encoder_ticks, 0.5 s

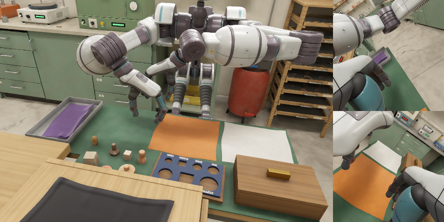R joints 110 37 -54 84 98 -88 -42, 815 -142 125, -1 -3 -100, 8 100 -3, 59, tips 21 18 153, 30 98 155, 6 98 155. L joints 132 28 -89 102 111 -56 -25, 662 -129 126, 1 -3 -100, 9 100 -3, 60, tips 21 -18 153, 30 -98 155, 6 -98 155. Torso joints 272. Camera 1501 22 576, -84 -11 -53, -15 99 3
3297,2473,1438,3002,3158,1044,1573,59,21,18,153,30,98,155,6,98,155,3554,2370,1031,3213,3306,1411,1762,60,21,-18,153,30,-98,155,6,-98,155,272

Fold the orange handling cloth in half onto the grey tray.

3281,2407,1417,3011,3118,1103,1625,60,21,18,153,30,98,155,6,98,155,3536,2472,1025,3259,3317,1383,1700,60,21,-18,153,30,-98,155,6,-99,155,272
